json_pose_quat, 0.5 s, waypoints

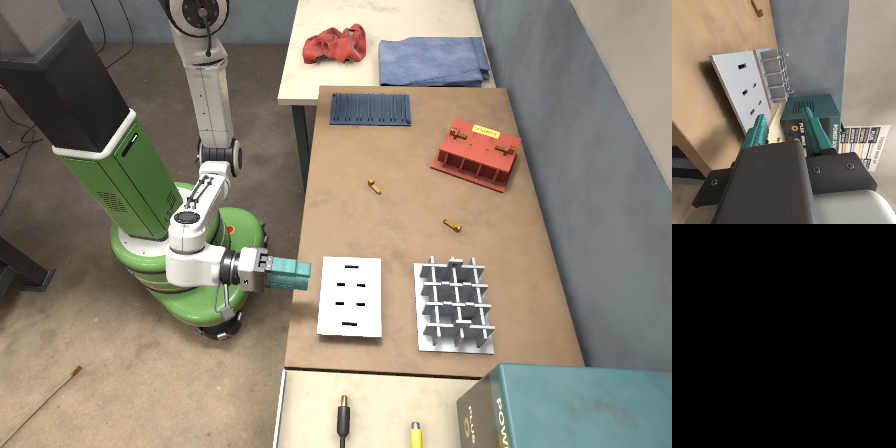R 593 -364 117, 97 13 -18, 18 2 98, 49. Base. Camera 740 -698 823, -12 55 -83, 98 18 -3
{"arm": {"position": [0.593, -0.364, 0.117], "rotation": [0.422, 0.507, 0.578, 0.480], "gripper": 0.049}, "base": [0.000, 0.000, 0.000]}

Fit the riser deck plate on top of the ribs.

{"arm": {"position": [0.593, -0.364, 0.084]}}
